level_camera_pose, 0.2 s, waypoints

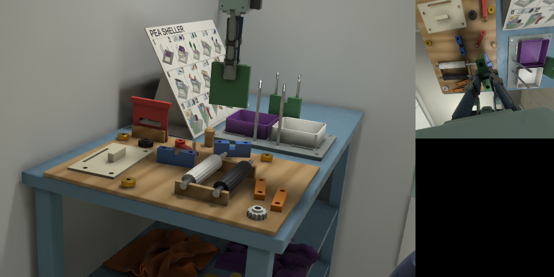R 64 190 1087, 0 100 0, 23 0 97, 19. Base. Camera 1262, 2 31 95, 100 -6 0
R516547522500600500523500597019 B500500500

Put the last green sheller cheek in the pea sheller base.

R524542531500600500528500596000
